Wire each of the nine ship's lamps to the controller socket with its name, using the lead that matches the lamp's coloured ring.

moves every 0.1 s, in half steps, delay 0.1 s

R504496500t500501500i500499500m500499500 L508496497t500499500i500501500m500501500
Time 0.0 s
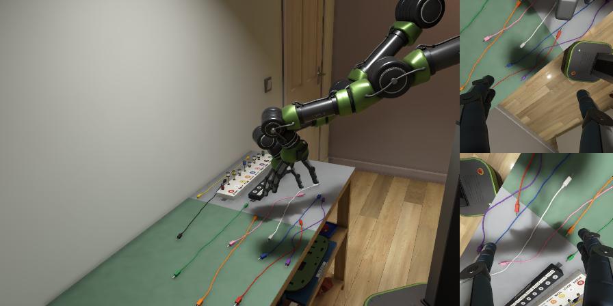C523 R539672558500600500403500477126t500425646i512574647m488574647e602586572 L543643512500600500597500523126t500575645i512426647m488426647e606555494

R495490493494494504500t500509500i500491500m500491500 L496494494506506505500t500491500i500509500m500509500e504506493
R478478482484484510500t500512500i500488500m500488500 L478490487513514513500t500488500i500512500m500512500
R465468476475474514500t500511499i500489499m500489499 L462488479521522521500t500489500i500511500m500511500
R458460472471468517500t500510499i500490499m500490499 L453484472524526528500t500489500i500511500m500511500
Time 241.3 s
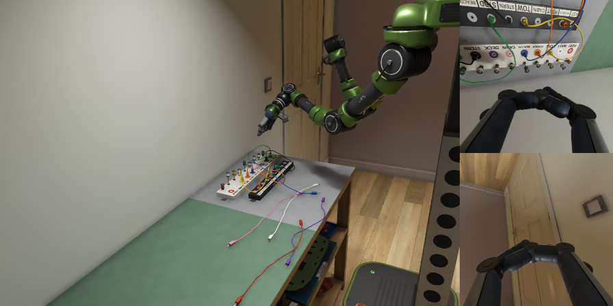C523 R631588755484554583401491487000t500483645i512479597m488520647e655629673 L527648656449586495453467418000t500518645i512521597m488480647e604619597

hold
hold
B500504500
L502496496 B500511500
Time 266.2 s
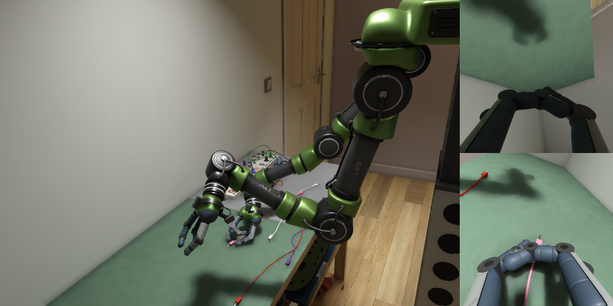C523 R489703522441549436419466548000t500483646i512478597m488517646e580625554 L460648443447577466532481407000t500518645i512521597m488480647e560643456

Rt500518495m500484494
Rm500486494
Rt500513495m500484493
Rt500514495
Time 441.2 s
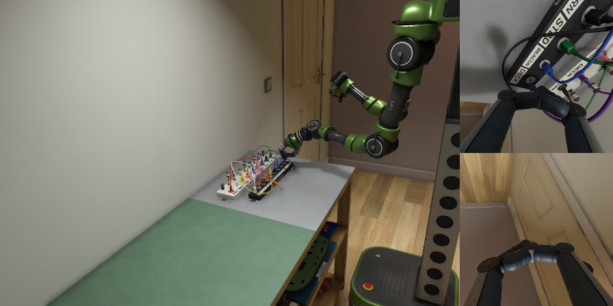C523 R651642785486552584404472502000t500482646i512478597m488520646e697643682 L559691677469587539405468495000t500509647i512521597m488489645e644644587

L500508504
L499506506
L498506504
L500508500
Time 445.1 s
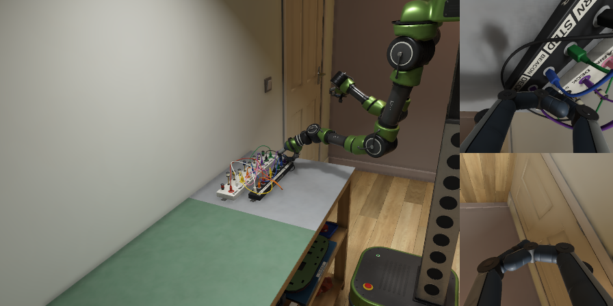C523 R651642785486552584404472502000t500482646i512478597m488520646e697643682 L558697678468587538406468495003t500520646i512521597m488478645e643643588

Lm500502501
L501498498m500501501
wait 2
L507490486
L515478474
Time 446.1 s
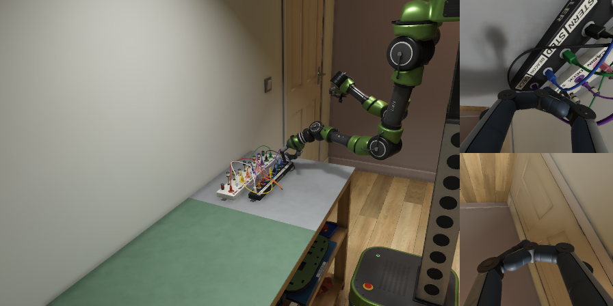C523 R651642785486552584404472502000t500482646i512478597m488520646e697643682 L562689672468587538406468495000t500518646i512521597m488480646e648645581

L516368472
L513364478
L510366485
L506376492
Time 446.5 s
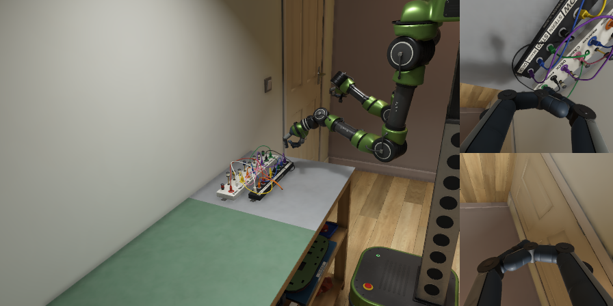C523 R651642785486552584404472502000t500482646i512478597m488520646e697643682 L564668668468587538406468495000t500518646i512521597m488480646e649645580

L504410496
hold
hold
hold
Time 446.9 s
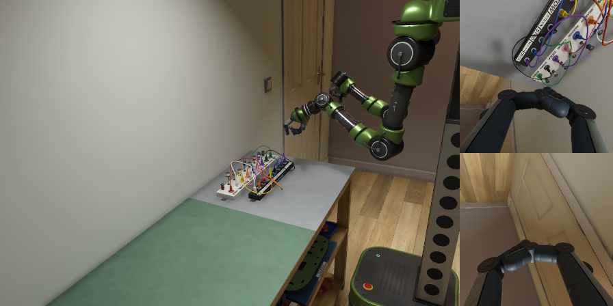C523 R651642785486552584404472502000t500482646i512478597m488520646e697643682 L565654667468587538406468495000t500518646i512521597m488480646e647645583

hold
hold
hold
hold
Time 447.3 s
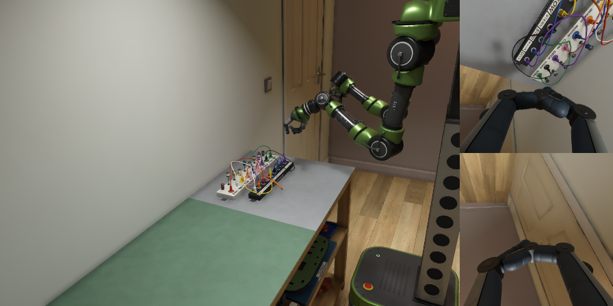C523 R651642785486552584404472502000t500482646i512478597m488520646e697643682 L565654667468587538405468495000t500518646i512521597m488480646e647645583

hold
hold
hold
hold
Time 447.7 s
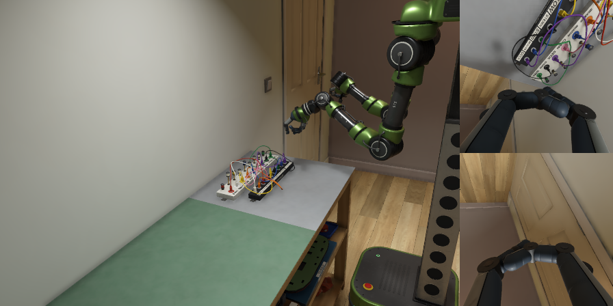C523 R651642785486552584404472502000t500482646i512478597m488520646e697643682 L565654667468587538406468495000t500518646i512521597m488480646e647645583

done
